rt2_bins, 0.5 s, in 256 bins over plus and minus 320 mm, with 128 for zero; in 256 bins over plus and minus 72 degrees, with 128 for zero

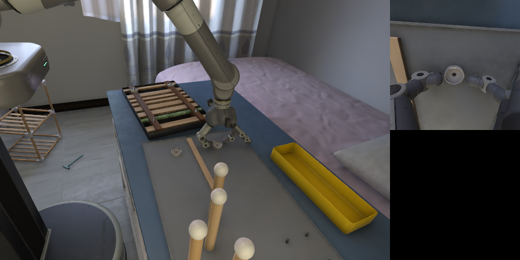R 715 -8 796, 5 0 -100, 100 8 5, 42, tips 0 -34 158, 30 119 162, 0 31 160, -30 121 161. Base. Camera 406 -676 1366, 25 78 -57, 96 -25 7

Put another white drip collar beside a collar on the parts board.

0 127 135 143 128 128 129 183 128 128 128 128 129 127 128 128 128 128 128 128 128 128 128
